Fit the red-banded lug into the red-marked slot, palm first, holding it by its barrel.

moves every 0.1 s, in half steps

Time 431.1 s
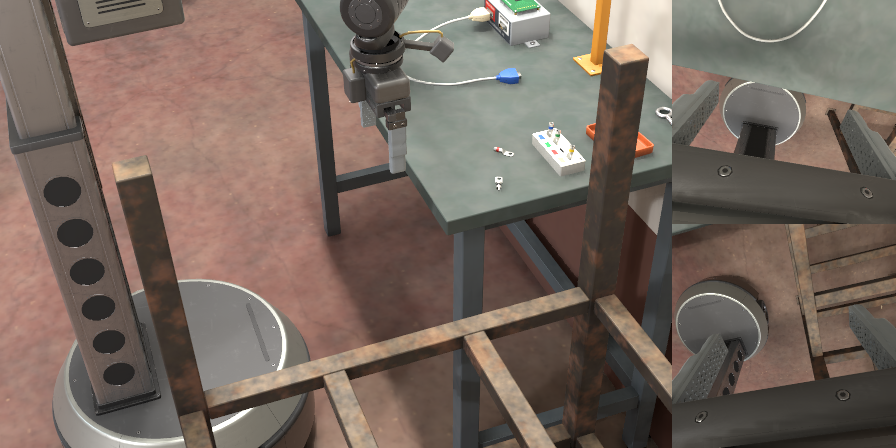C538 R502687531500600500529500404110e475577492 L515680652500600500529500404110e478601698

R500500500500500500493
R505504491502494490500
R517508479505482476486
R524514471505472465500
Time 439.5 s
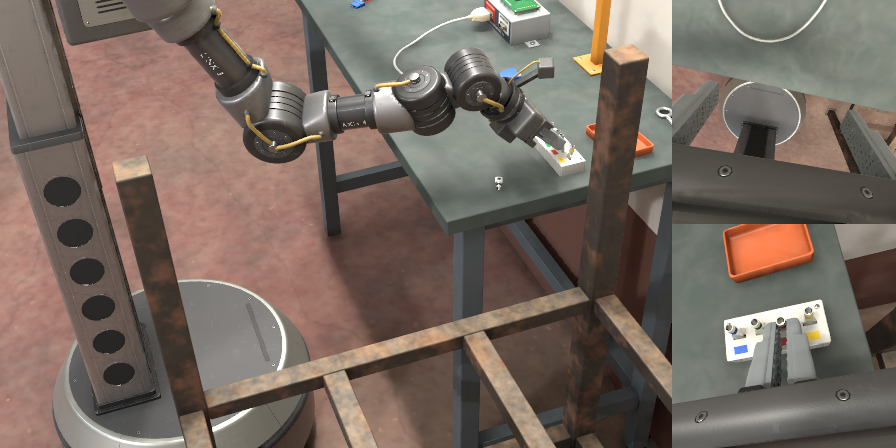C538 R575725582567571521529500404007e462702575 L515680652500600500529500404110e478601698

R500504500
R500510500502498501500
R500514500
R500512500
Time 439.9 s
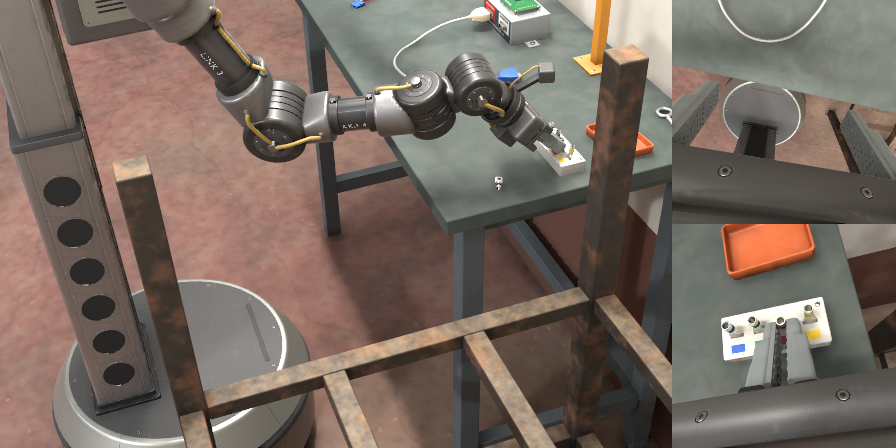C538 R575727582567571522530501405007e462702575 L515680652500600500529500404110e478601698

hold
hold
R498502499500500500510
R500502500500500500508
hold
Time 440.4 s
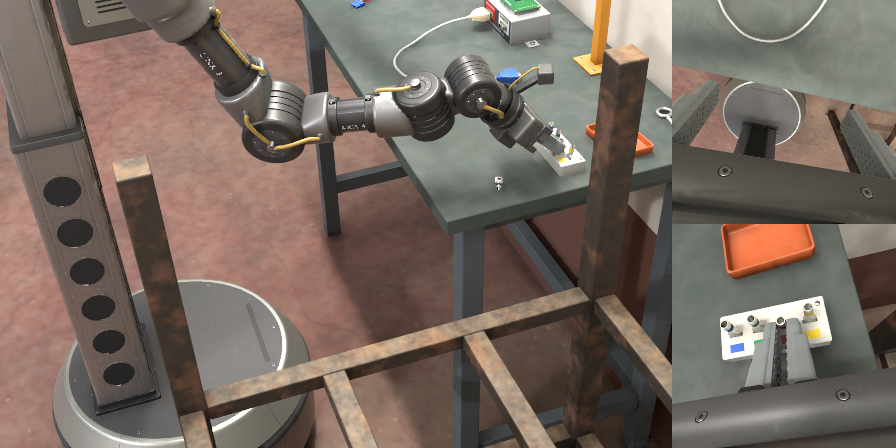C538 R575727582567570522530501405007e462702575 L515680652500600500529500404110e478601698

R500502500
R498498499
R494492498
R486482497
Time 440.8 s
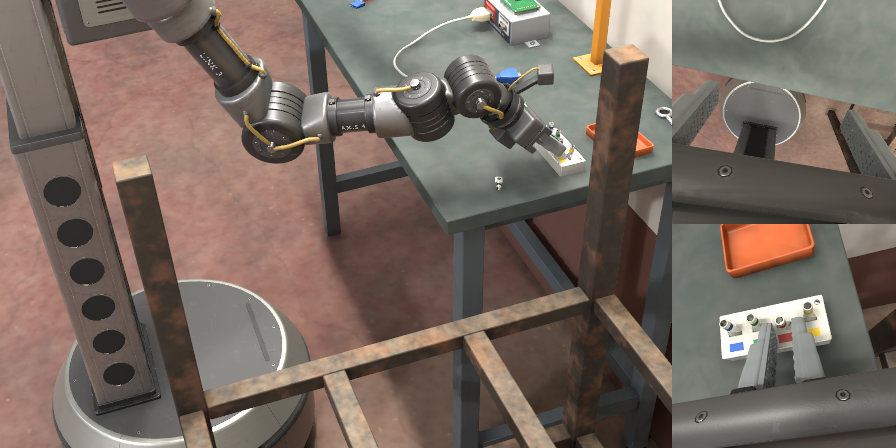C538 R574728582567571522530501405015e461702575 L515680652500600500529500404110e478601698

R471462491
R462450488
R471462491e489506502
R488484498e498508465
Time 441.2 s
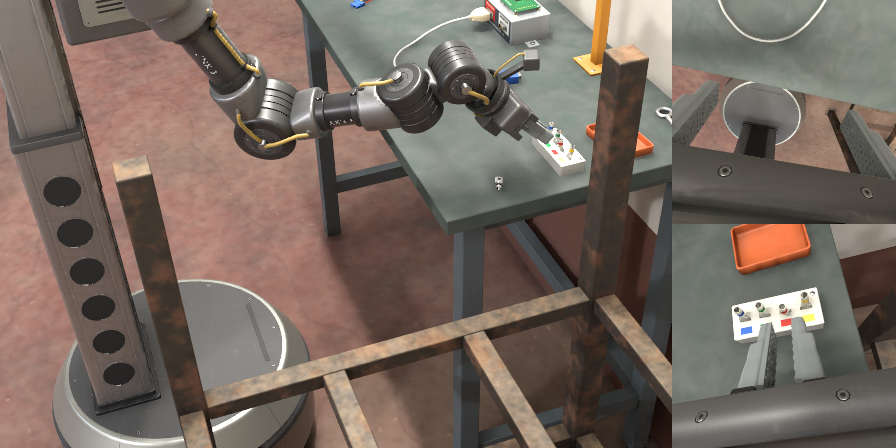C538 R568719580567570522530501405015e459703578 L515680652500600500529500404110e478601698

Re504508439
Re506504434
R500500500500500500500e509502431
Re513498426
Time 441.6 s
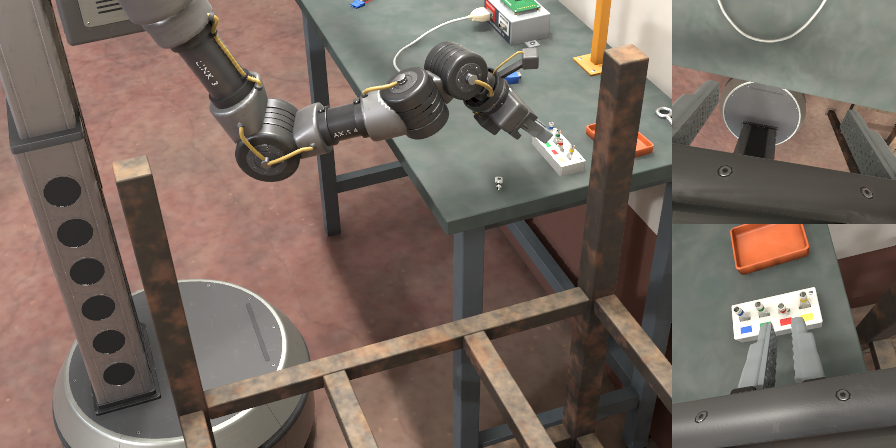C538 R568719580567571521529501404015e460704564 L515680652500600500529500404110e478601698

Re514494424
Re516488423
Re520482420
Re522476419
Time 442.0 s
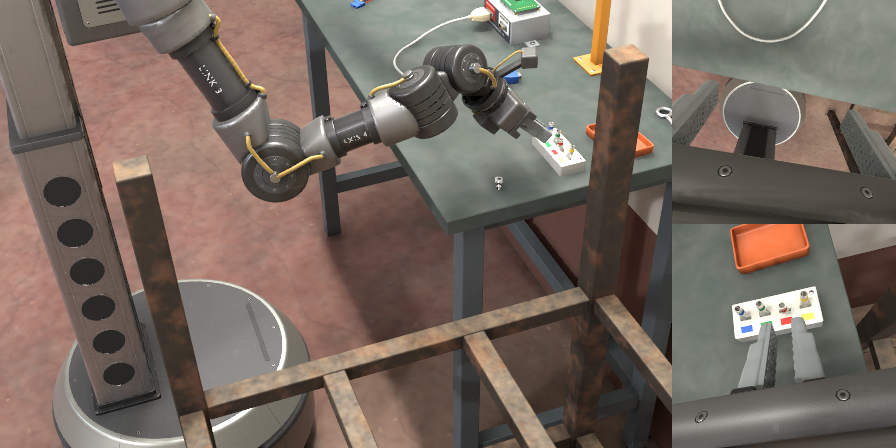C538 R568719580567571521529500404015e463702548 L515680652500600500529500404110e478601698

Re525470422
Re528464421
Re530458426
R500500500e532454427
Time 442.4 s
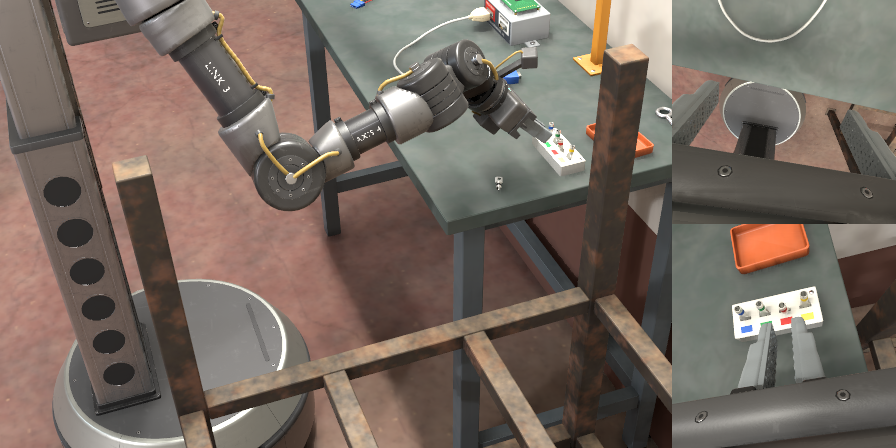C538 R568719580567571521529501404015e468695532 L515680652500600500529500404110e478601698

Re534448432
R496496499500498500525e532448439
R477466493e518458451
R452436486e507472464
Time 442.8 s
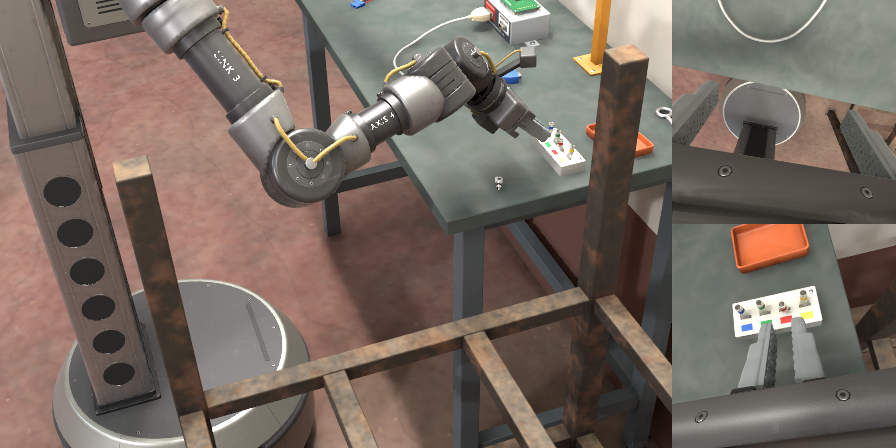C538 R566717580567571521530500405019e474685519 L515680652500600500529500404110e478601698

R448428485502500501500
R458442486
R479466492
hold
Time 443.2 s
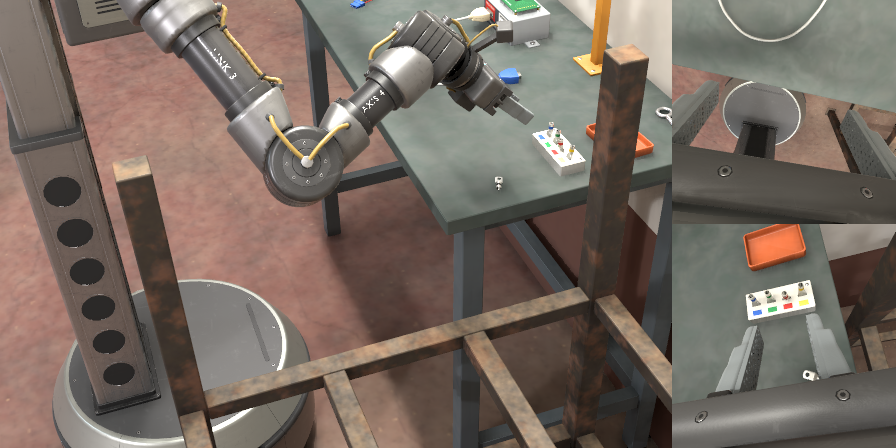C538 R557705577567570522530501405040e475682515 L514679652500600500529500404110e478601698

hold
hold
hold
hold
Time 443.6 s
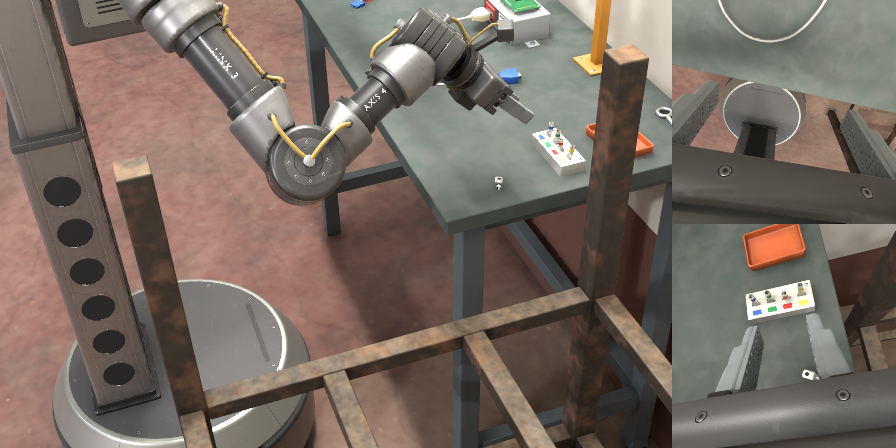C538 R558705577567571522530501405040e476682515 L515680652500600500529500404110e478601698

hold
hold
hold
hold
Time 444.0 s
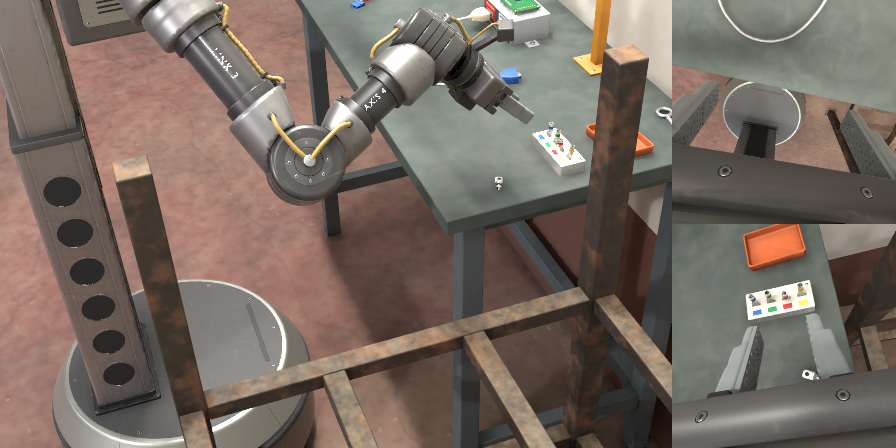C538 R558705577567571522530501405040e476682515 L515680652500600500529500404110e478601698

hold
hold
hold
hold
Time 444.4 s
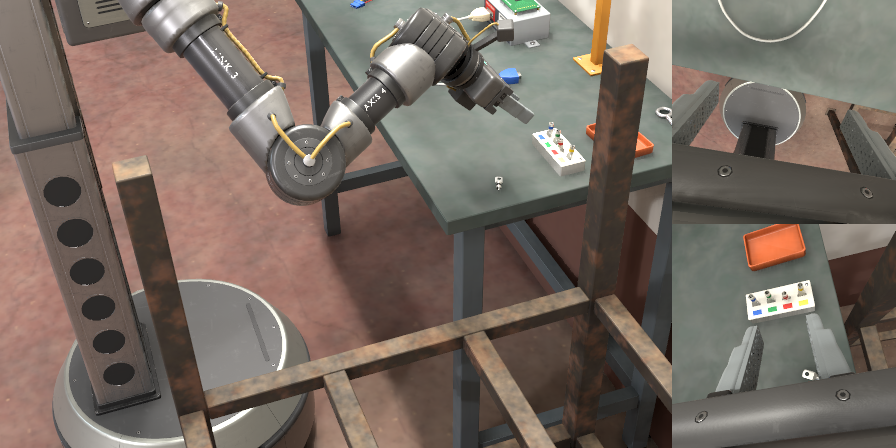C538 R558705577567571522530501405040e476682515 L515680652500600500529500404110e478601698

done
